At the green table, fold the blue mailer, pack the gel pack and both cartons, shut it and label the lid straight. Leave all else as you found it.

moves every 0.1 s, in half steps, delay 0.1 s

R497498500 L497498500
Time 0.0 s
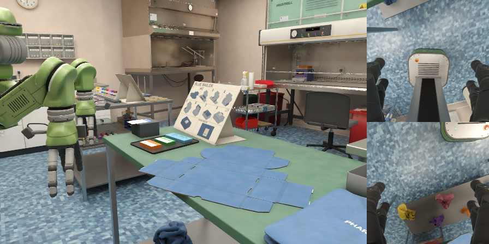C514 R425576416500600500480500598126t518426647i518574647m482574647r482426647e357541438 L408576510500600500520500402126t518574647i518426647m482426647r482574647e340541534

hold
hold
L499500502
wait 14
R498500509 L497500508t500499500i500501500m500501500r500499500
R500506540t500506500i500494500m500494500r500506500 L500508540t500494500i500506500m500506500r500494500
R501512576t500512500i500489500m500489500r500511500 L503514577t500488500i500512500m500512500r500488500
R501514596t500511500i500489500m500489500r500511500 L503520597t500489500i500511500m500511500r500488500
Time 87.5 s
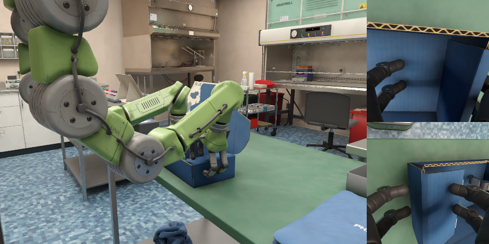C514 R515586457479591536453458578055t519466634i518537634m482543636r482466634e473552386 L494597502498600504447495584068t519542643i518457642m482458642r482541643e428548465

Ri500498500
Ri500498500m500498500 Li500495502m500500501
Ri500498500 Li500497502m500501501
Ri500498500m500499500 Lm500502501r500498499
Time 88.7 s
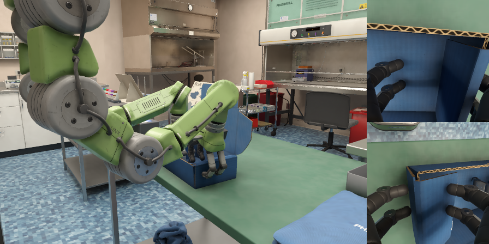C514 R513588457484594529454467582052t519466634i518534634m482535634r482466634e472552386 L495597501498600504447496584068t519540642i518456643m482457643r482540643e428548465

R493520502472502484500t500502498i500499500m500499500r500501500 Li500503502
R496520502472502484500t500504499i500494499m500494499r500506499 Li500504502m500507500r500500499
R498522499472500484500t500504499m500493499r500506499 Lt499495500r500501500
R500526497474500485500i500495498 Li500505502
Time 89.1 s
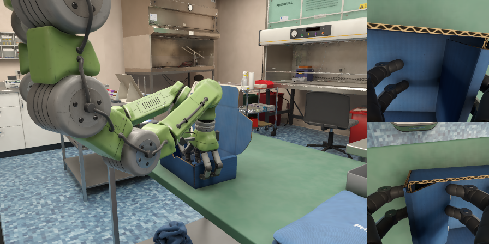C514 R512592456495599509453490587047t519468633i518531633m482532633r482469633e471550391 L494597501498600504447496584068t519541642i518456643m482462643r482540642e428548465

R500524497483500490500m500497499r500503499 Li500506502
R502520497t500503498i500495496m500495496r500505496 Lm500501500
R504518495502500501500t500505497i500494497m500494496r500507496 Lt500495499i500506502m500500501
R503516492506500505500t500508496i500492496m500491496r500510496 Li500507502m500499500
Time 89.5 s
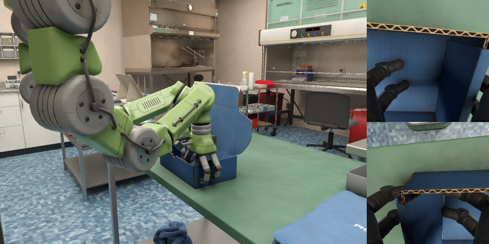C514 R513596455501600499452502588039t519471631i518526630m482526630r482473630e470550394 L494597501498600504446496584068t518541643i518456643m482462643r482541642e428548465

R503514492509500504500t500507498i500493498
R502514494509500504500i500494498m500493498r500508498 Li500508502m500498500
R502512494509500504500t500504500i500494499m500494499r500507499 Lt501495499m500497500
R502510494509500504500t500505499i500494499m500494499r500507499
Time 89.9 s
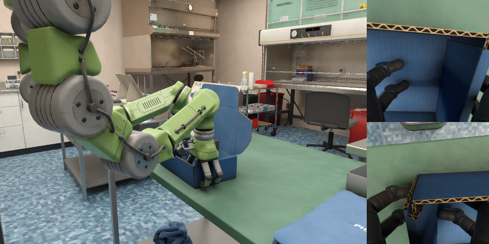C514 R514599454498600505452495588024t519479629i518519627m482519627r482480627e470552391 L495597501498600504446496584068t518541643i518457643m482462643r482541642e428548465

R502508494506500505500t500506498i500493498m500493498r500508498 Li500509501m500497500
R504506495506500505500t500506498i500493498m500492498r500509498
R504506495509500504500t500506499i500492498m500492498r500509498 Lm500497500
R502504494509500504500t500506499i500493498m500492498r500510497 Lt500494499i500510501
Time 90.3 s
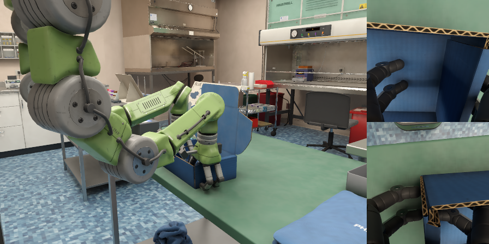C514 R514601453495599511453488587010t519485627i518512626m482512626r482486626e470553388 L495597501498600504446496584068t519542643i518457642m482460642r482541642e428548465

R501504496508500506500t500506499i500493498m500493498r500510497
R501504496508500506500t500506499i500492498m500491497r500510497 Lm500497501
R501504496509500504500i500490496m500490495r500511496 Li500511501
R500506497508500503500t500505497i500489494m500488494 Lm500498501
